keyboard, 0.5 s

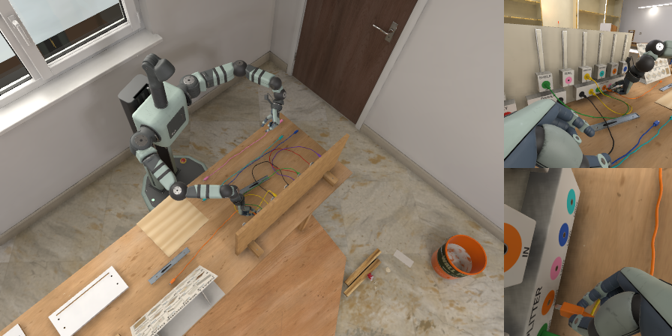R 94 1835 732, 89 45 -5, -45 86 -25, 3, tips 13 28 104, 14 49 105, 5 38 53, -8 36 47. L 150 1690 1179, -68 62 -39, -50 0 87, 15, tips 13 -20 104, 12 -59 105, 5 -37 62, -8 -34 55. Base. Camera 1892, 4 88 48, 100 -5 0

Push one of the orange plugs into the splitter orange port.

R> d4 f2 s3 i1 e4 j1 x2
